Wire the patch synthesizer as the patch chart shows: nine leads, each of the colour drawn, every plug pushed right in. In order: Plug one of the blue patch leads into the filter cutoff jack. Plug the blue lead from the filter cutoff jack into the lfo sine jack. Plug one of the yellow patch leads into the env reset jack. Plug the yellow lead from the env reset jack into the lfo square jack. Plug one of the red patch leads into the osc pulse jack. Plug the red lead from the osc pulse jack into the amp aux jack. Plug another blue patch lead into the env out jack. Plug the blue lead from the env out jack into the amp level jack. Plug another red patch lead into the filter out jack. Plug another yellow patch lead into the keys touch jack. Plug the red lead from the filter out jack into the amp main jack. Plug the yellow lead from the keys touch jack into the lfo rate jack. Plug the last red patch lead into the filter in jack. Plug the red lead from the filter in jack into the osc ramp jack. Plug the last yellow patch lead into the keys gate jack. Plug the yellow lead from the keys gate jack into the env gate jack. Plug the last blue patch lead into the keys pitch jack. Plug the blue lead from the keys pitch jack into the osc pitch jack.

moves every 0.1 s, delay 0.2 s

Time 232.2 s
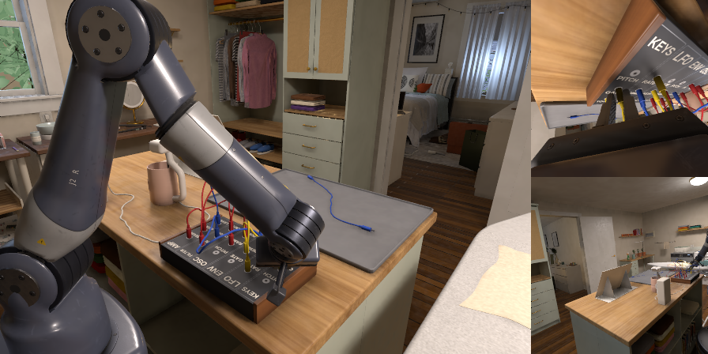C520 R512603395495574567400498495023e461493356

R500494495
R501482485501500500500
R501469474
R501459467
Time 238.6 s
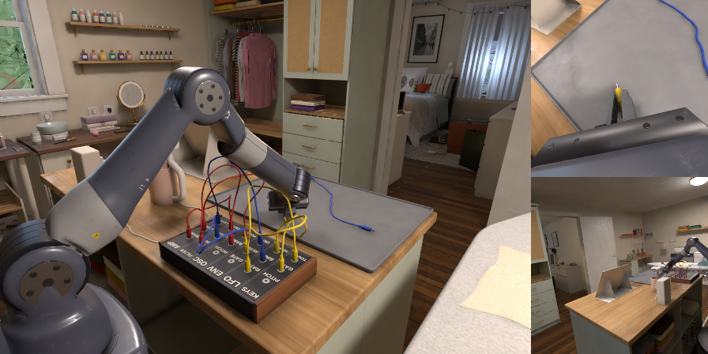C520 R517609479492567573599497514011e470510396

R504449462496475474500
R508451456496474474500
R510453453496474474500
R512455451496474473500
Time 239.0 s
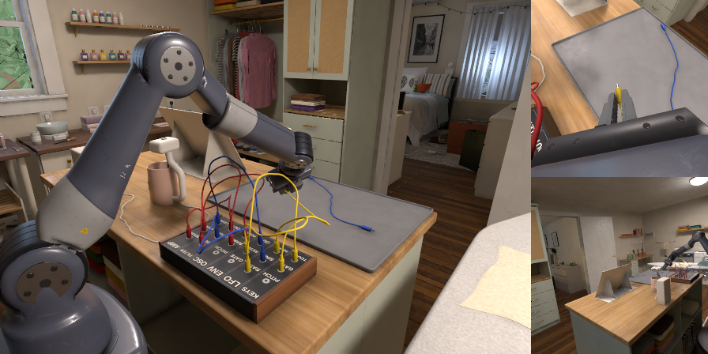C520 R518586466493573568582466546011e461497384

R512456451496474473500
R512456451496474474500
R512456452496474474500
R506458451496473472500
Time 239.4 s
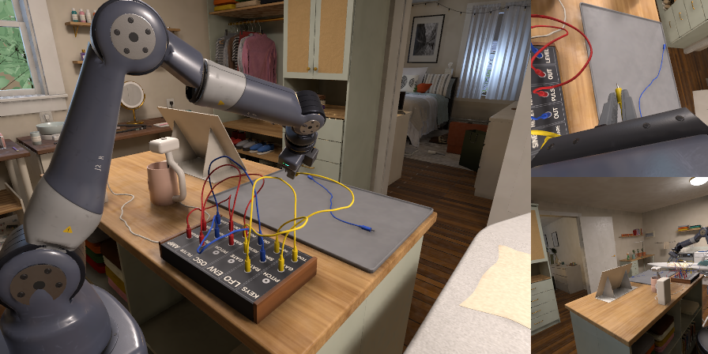C520 R523567445498579561539444573011e452490372

R495462449495471470500
R478472451495471469500
R461485457496472471500
R451496462496472472500
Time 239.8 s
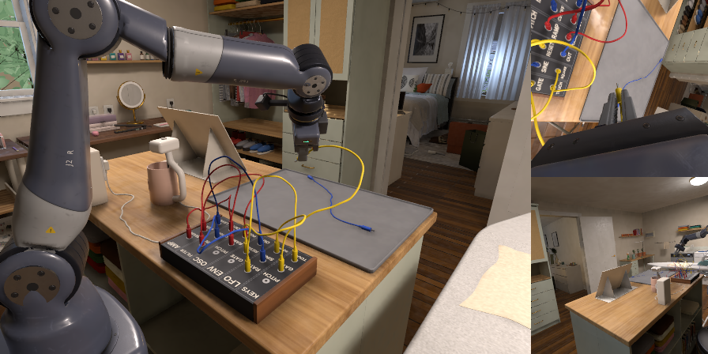C520 R524550424508582557482445581011e437484362

R450506465496473473500
R456517468496475474500
R467527471496476476500
R479536473496478478500
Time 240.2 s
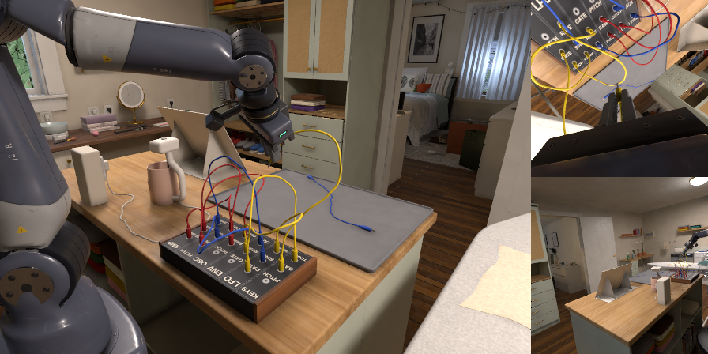C520 R503549407519579558432468566011e410482354

R487543475497481480500
R490550475497486485500
R491555474498493492500
R490558476499497497500
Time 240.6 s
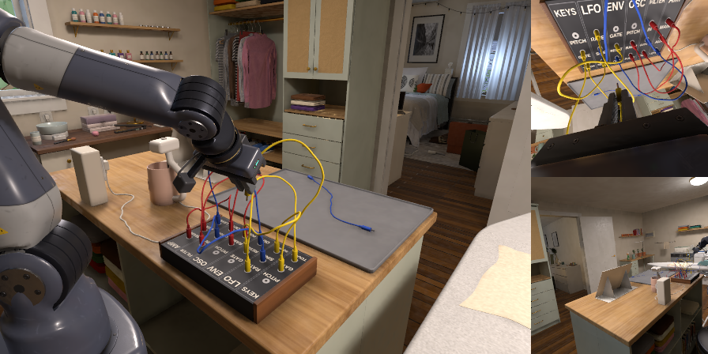C520 R494566396525575561409496542011e406482356

R488559482
R487547501
R487530529
R488515542
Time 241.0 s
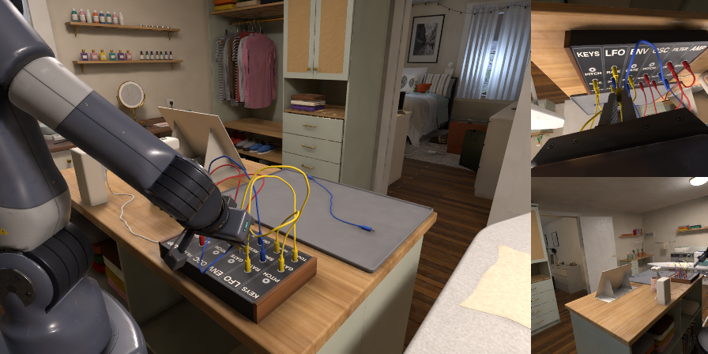C520 R489591387525574562407500538011e422482356

R491507536
R495503522501500500500
R498501509
hold
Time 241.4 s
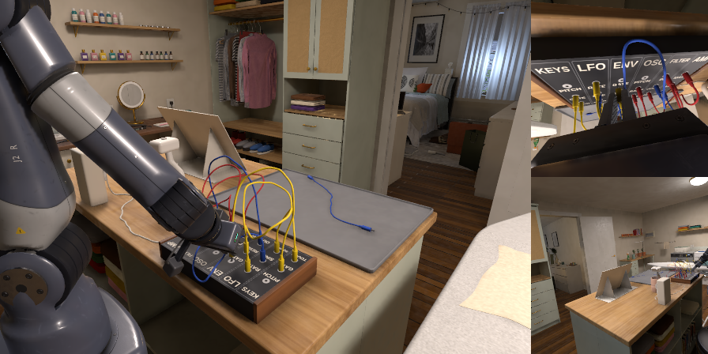C520 R484597402525575561407500538011e425482358

hold
R501499500
hold
hold
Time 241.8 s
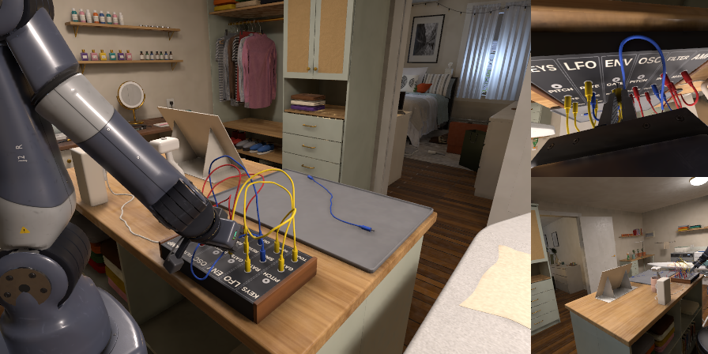C520 R484597403525575561407500538011e425482358

hold
hold
hold
R500500501
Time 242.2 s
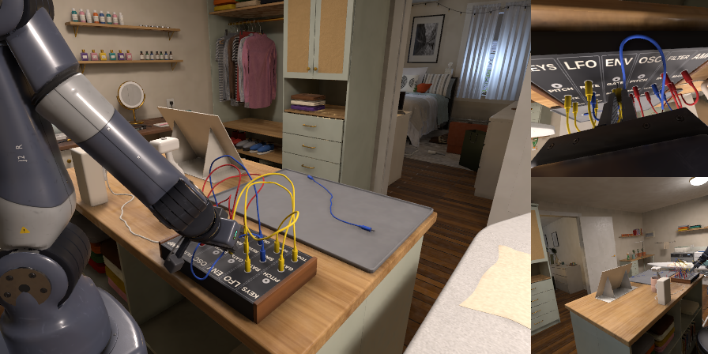C520 R484597403525575561407500538011e425482358

hold
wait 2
R501501500
R501504499501500500500
R500505499
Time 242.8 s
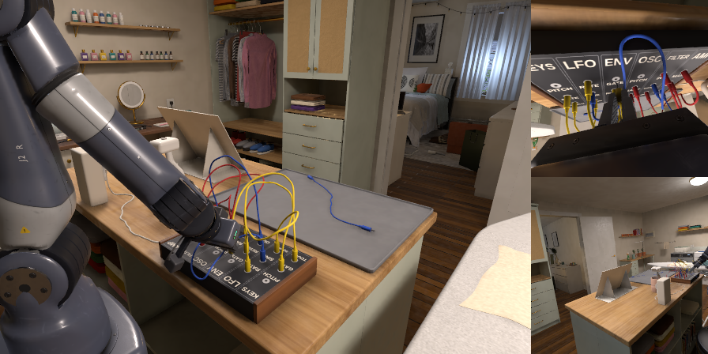C520 R484597403525575561407500538011e425482358

R500505500
R500505500
R500505500
R500507500
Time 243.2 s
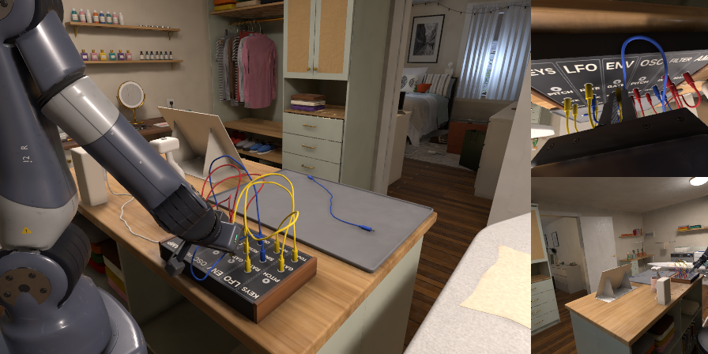C520 R484599403525574562407500538011e429482358

R500509500
R501500500500500500500
R500500500498500501500
R500500501
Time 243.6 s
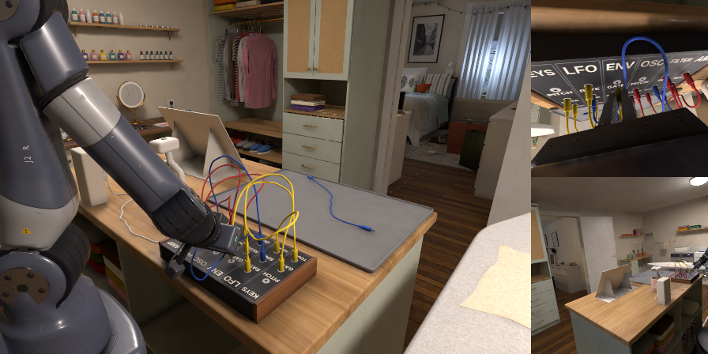C520 R484599403525573564407500537011e429482358

hold
hold
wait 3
R500500500499500500500
hold
